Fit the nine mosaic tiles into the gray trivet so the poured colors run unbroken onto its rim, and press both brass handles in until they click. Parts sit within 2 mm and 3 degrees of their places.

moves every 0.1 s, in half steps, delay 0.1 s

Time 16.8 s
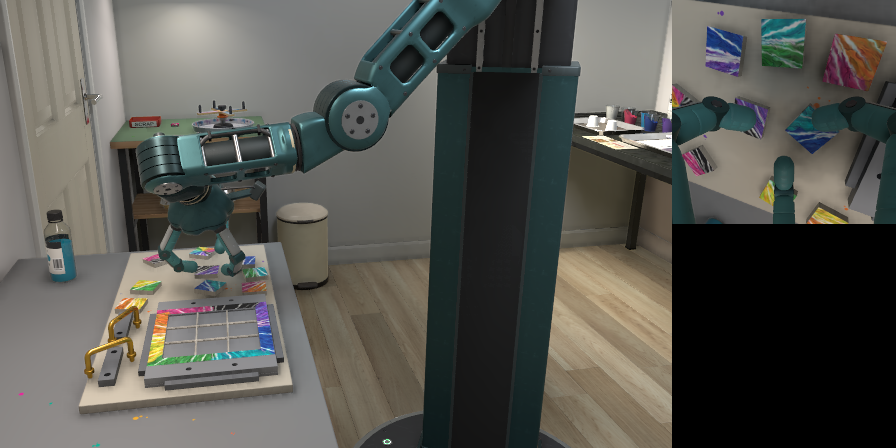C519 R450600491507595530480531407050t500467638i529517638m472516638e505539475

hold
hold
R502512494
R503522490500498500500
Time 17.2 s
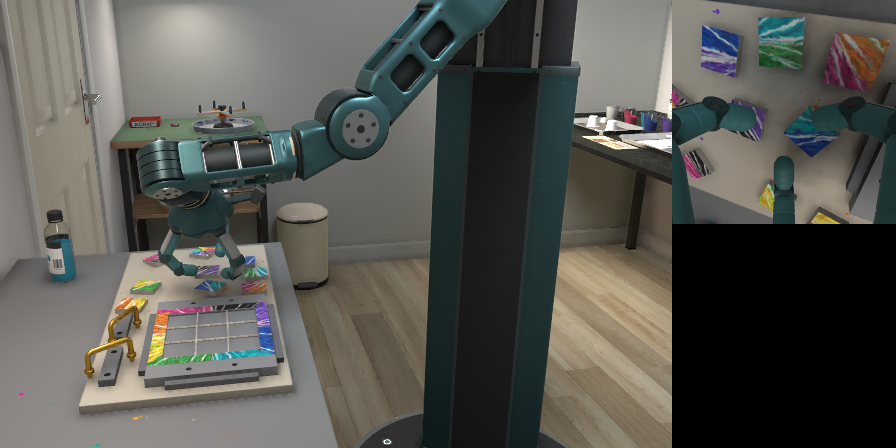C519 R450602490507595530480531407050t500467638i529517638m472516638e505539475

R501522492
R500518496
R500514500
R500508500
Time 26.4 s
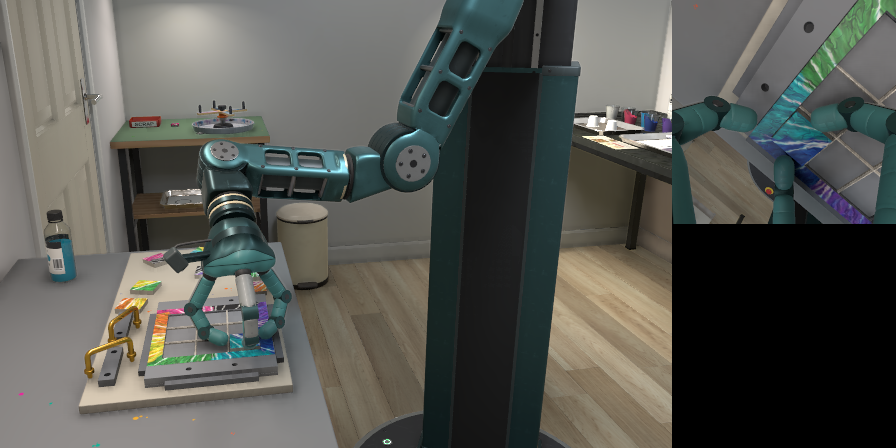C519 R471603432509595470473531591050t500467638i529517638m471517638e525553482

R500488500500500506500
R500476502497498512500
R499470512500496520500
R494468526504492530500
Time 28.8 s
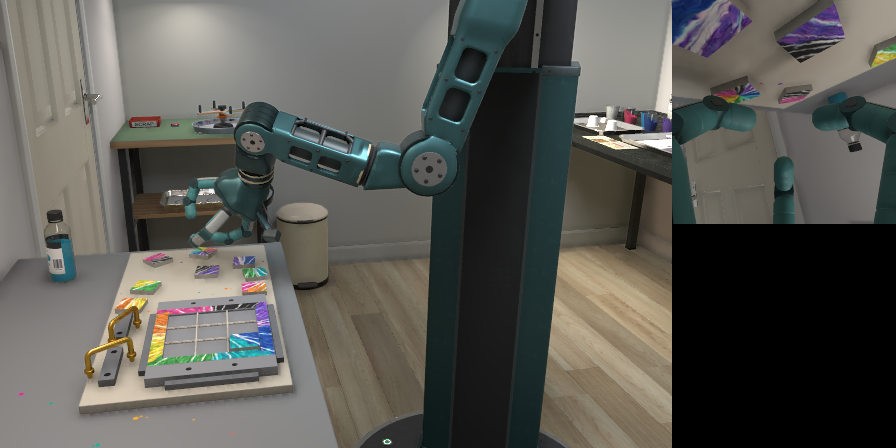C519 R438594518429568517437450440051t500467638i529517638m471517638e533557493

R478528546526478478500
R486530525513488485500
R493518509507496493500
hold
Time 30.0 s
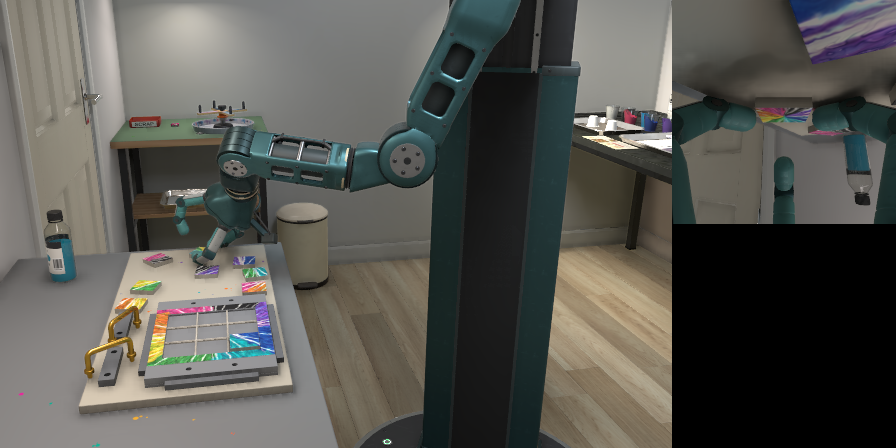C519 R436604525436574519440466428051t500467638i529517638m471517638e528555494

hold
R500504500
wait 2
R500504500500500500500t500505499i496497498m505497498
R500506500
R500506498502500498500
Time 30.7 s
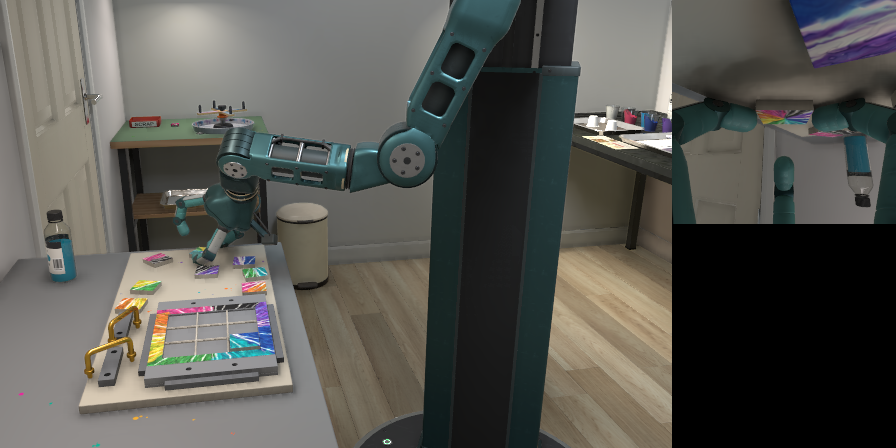C519 R436604525436574520440467428045t500470637i528516637m474515637e528555494

Ri496498499m504498499
R500504502t500497500i498499499m501499499
Rt500499499i496498498m504498498
Rt500500499
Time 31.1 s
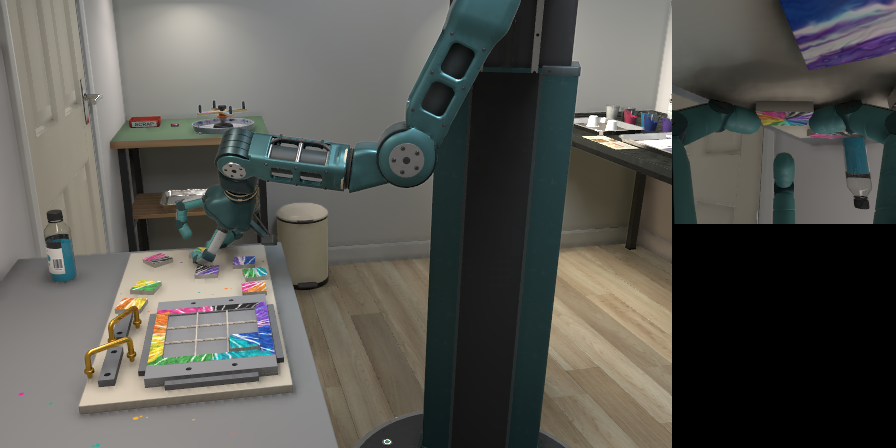C519 R436604524436575520439468427042t500470637i526515636m477513636e527555494

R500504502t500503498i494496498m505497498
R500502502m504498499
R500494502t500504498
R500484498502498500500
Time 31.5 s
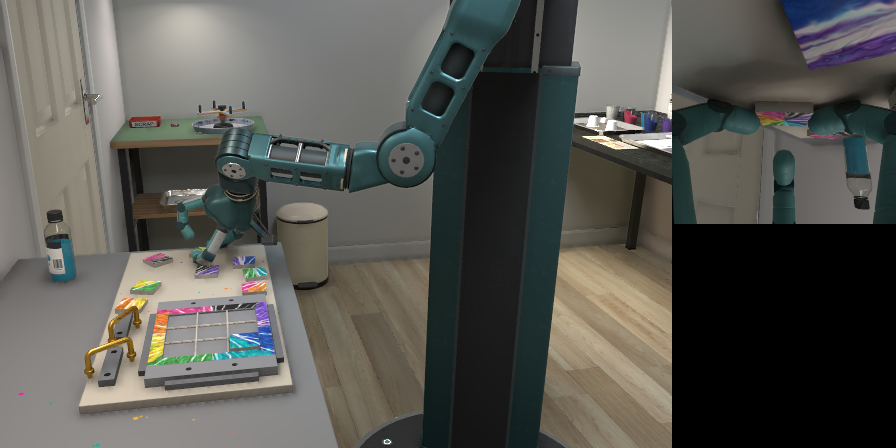C519 R436604525437575520439468427038t500470637i525515636m481511634e527555494

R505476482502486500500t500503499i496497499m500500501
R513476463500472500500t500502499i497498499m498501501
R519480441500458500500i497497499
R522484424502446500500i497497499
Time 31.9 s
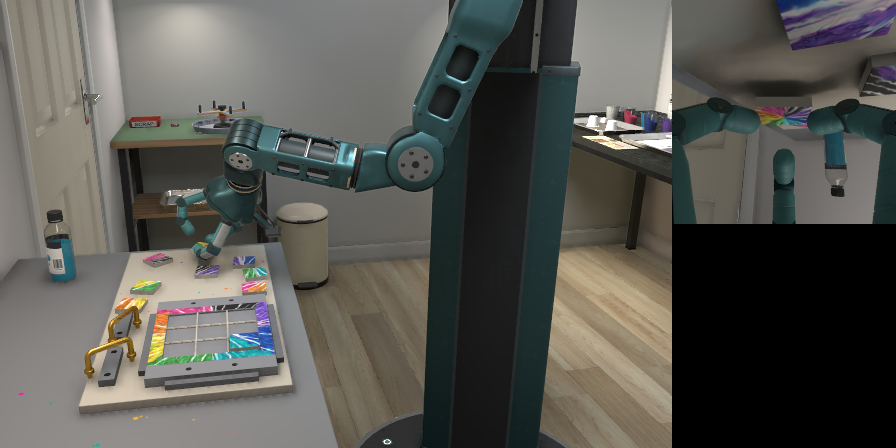C519 R438599517434575508454469417038t500470637i525515637m480511635e533557493

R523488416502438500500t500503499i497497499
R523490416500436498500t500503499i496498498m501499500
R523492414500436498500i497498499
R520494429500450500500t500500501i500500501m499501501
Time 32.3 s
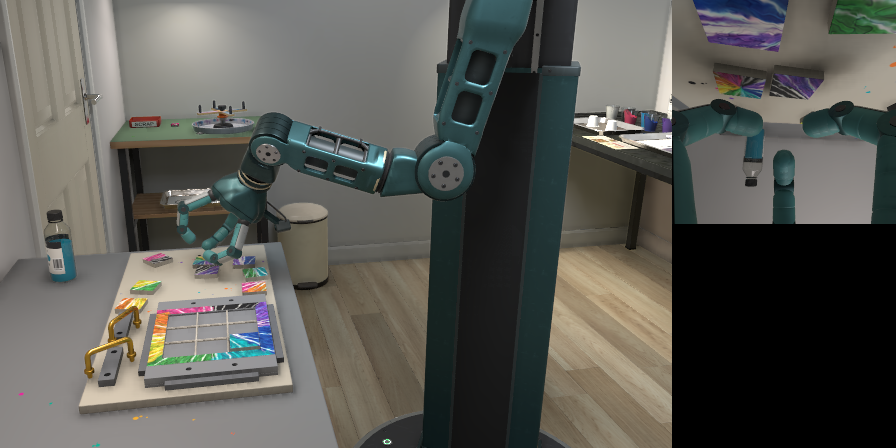C519 R443597498438575479496470405032t500473635i521512635m481511635e543560491

R511498465500474500500t500502500i498499500m501499500
Rt500502501i501501501m498501501
Rm498501501
R500500500t500500501i502501501m497502502
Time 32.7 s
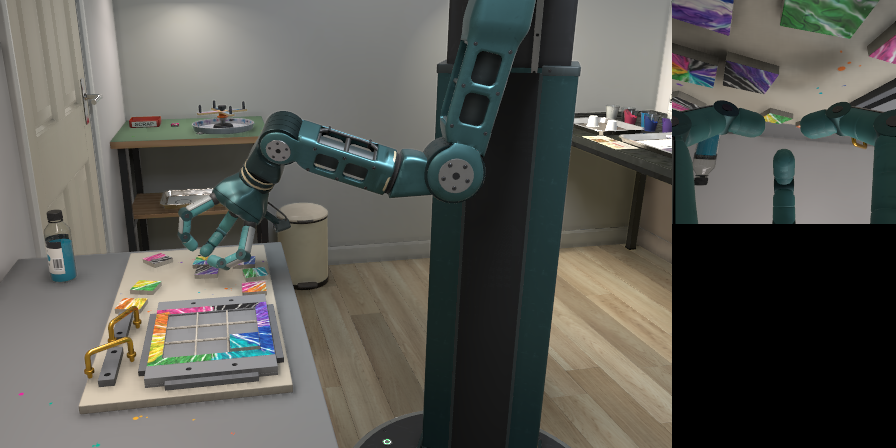C519 R444597493441576472507470405032t500475636i521512636m480512636e545560491

R502498500498504500500t500493500i507504500m493504501
R502498502496510500500t500491502i508504502m492505502
R502496502490518501500t500493502
R502494504486526503500
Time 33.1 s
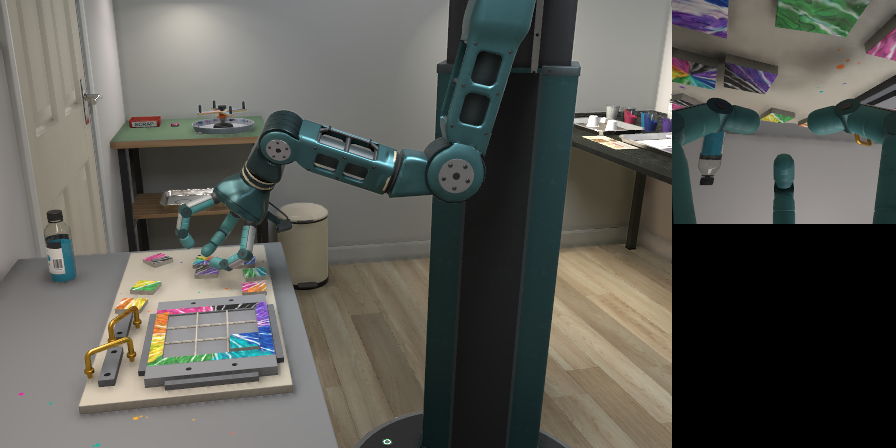C519 R444596493438574473500466406048t500467638i528516637m472516638e545560491

R502494504480538504500
R500494504474548504500
R500494506470554504500
R500494506470556504500
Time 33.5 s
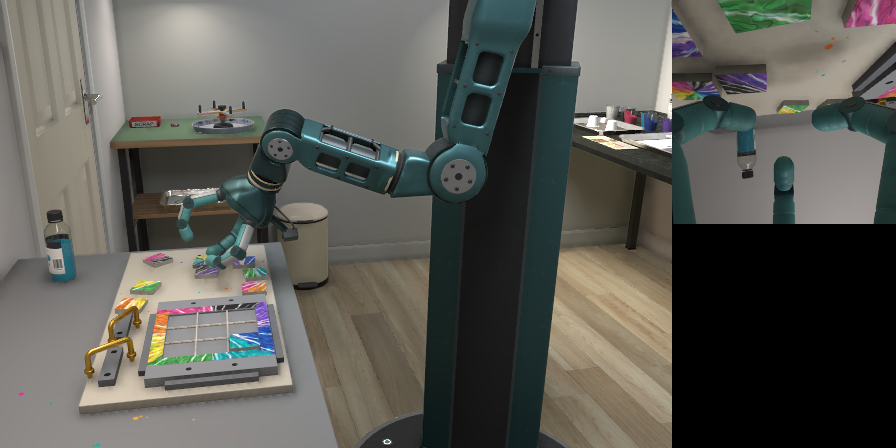C519 R444595494429568483472450418050t500467639i529517638m471517638e545560491

R500494506470558504500
R500494506470558504500
R500496506470558504500
R500498506472558504500
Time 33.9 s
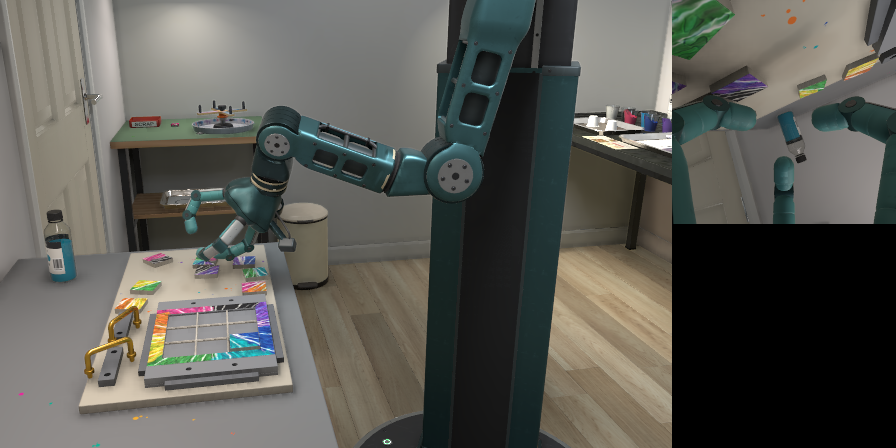C519 R444593496423564500444433451050t500467639i529517638m471517638e543560490

R498498506471558506500
R498498504471556506500
R500500504471556506500
R500500506471558508500
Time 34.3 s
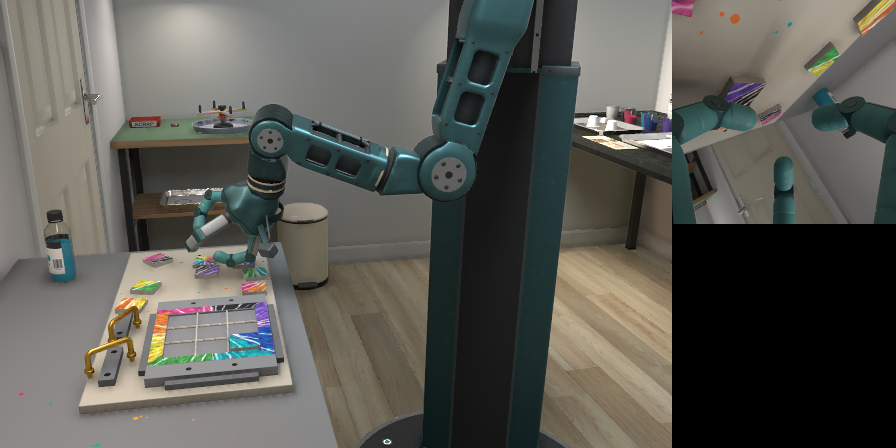C519 R444593498425563520435424492050t500467639i529517638m471517638e540559489

R500498506473558510500
R500498506473558512500
R500500506473558514500
R500502506475558514500
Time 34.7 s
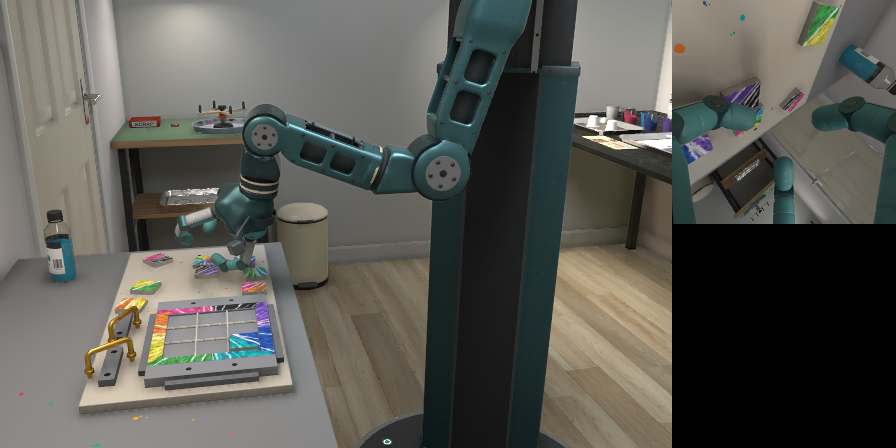C519 R444593500432563539448422535050t500467639i529517638m471517638e538558489

R498500506477558516500
R498500506476558518500
R498502506476558518500
R499502508478558518500
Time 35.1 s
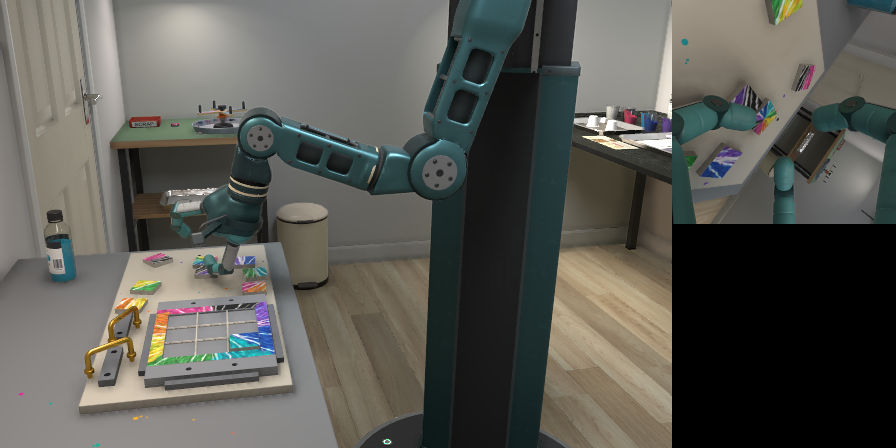C519 R444593501445563555480426564050t500467639i529517638m471517638e536558488

R499502508478556520500
R500504506478556520500
R498504506480556522500
R498504506480558522500
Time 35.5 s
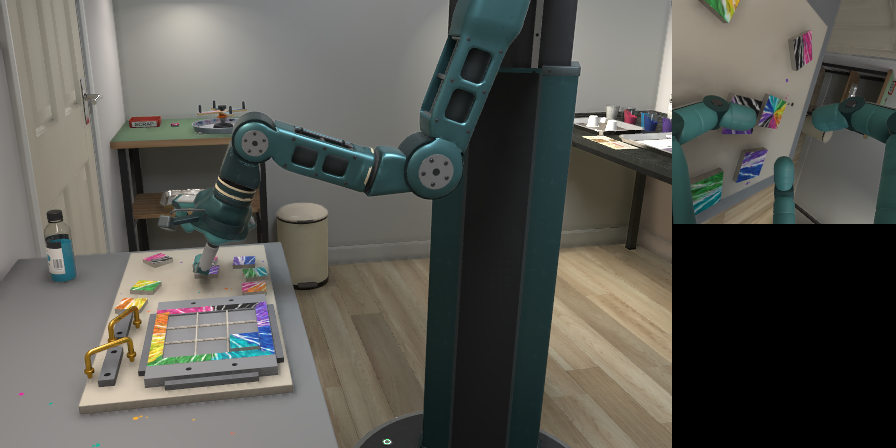C519 R444594503461565565521437575050t500467639i529517638m471517638e535557487

R499506508478558522500
R499508508478556522500
R499510508480554520500
R500512506480550518500
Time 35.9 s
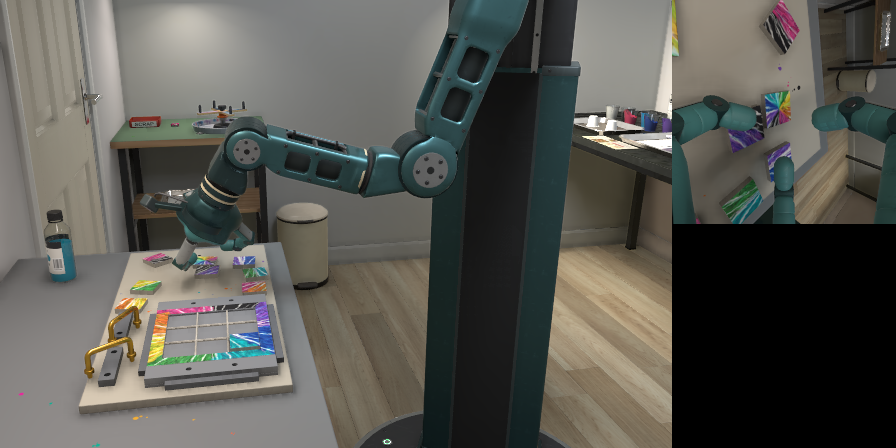C519 R444596505478571567560455566050t500467639i529517638m471517638e532556487

R500516504483540517500
R500520504489526511500
R500516504496512506500
R502506502498504502500
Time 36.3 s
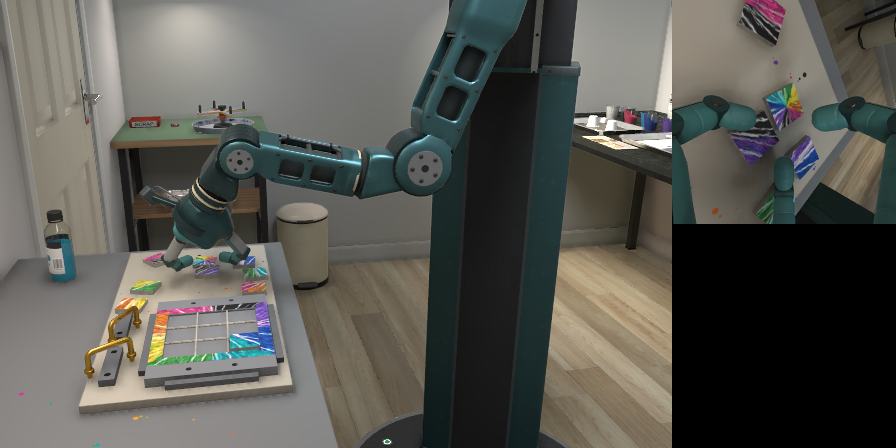C519 R444600506486575565577467555050t500467639i529517638m471517638e531556487

R502502500
hold
hold
R500506498
R500514498
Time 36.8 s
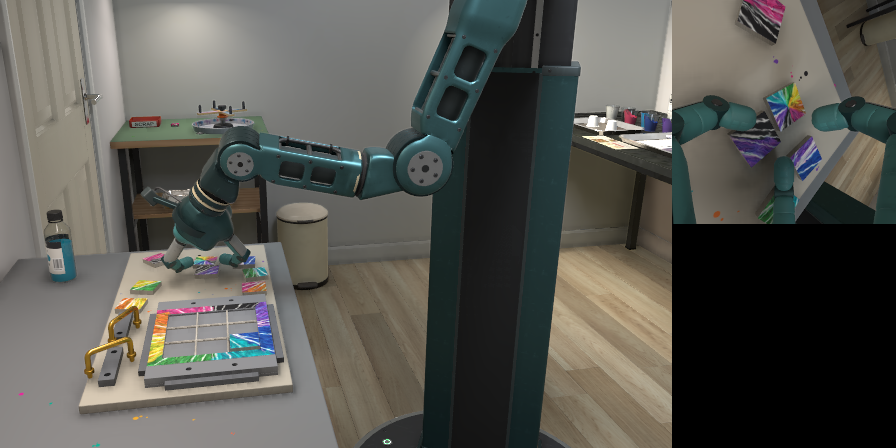C519 R444600506486575564577467555050t500467639i529517638m471517638e531556487

R500518498
R500516498
R500512500
R500508500
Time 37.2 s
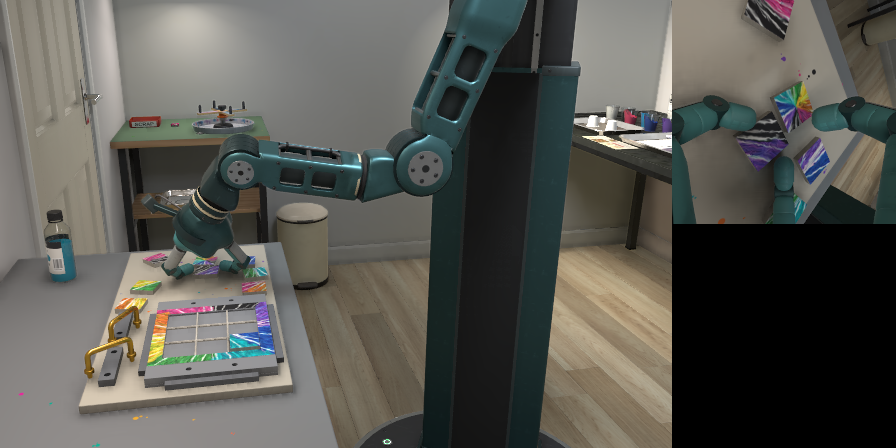C519 R444604505486575564577467555050t500467639i529517638m471517638e531556487

R500504500
hold
hold
R500504500500500502500t500504498i497498498m504498498
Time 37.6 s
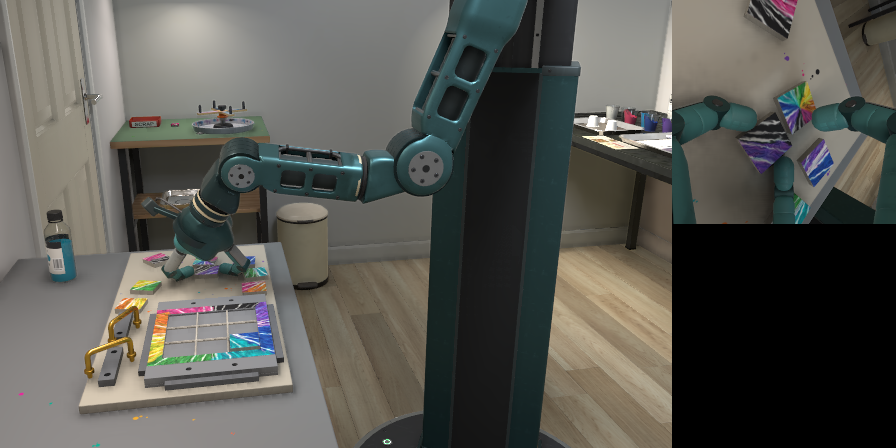C519 R444604505486575564577467555050t500467638i529517638m471517638e531556487

R500506500t500505498i496498498m505497498
R502506500500500502500
Ri496498500m504497500
Rt500497500i499499499m501499499
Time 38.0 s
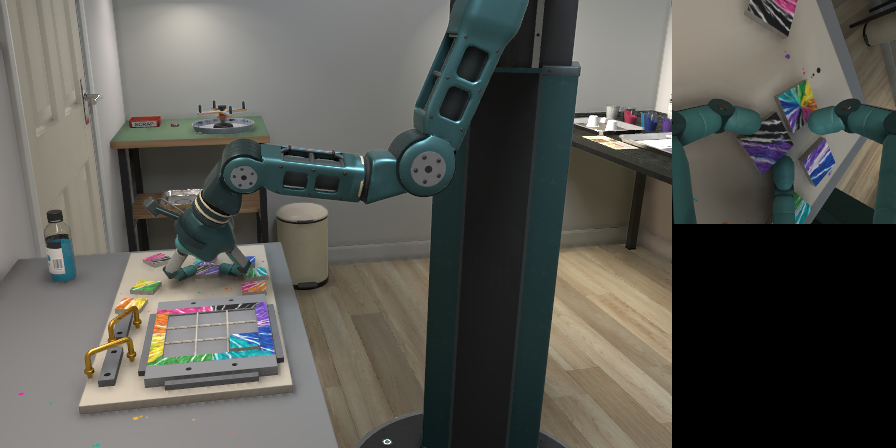C519 R445604505485576564577468555043t500471637i525515636m473515637e532556487

Rt500499500i497498498m504498498
Rt500501500i497498498
Rt500503498i495497498m506496498
R498502502502500502500i496498499
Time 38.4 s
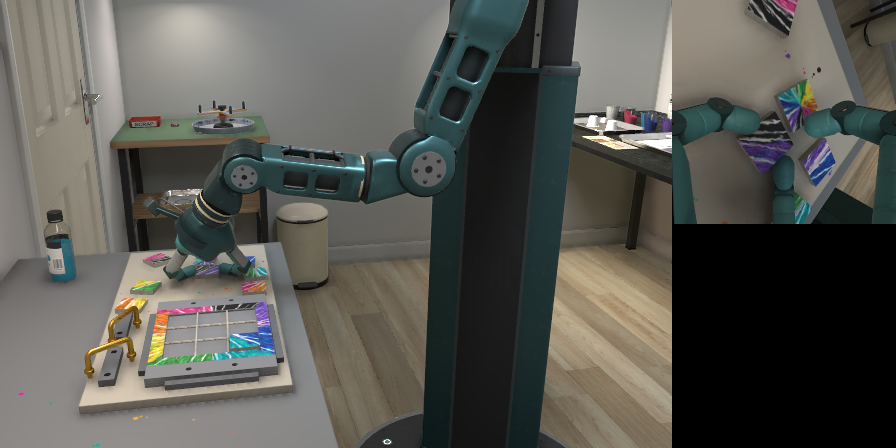C519 R445604505485576564577469555040t500470637i522512635m474515636e532556487

R498494502502500506500
R498484500499500510500
R507474487499500512500
R517472467497498510500
